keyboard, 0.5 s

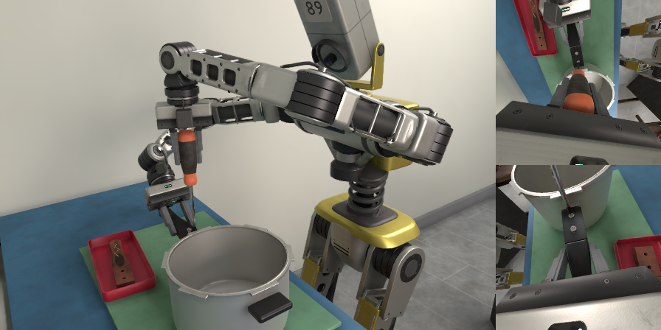R -179 490 887, 41 67 -62, -84 1 -55, 40. L -138 288 827, 0 100 0, 99 0 16, 35. Base. Camera 611, -1 35 94, 100 3 0

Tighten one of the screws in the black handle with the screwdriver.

R> x10 L> q63 x10
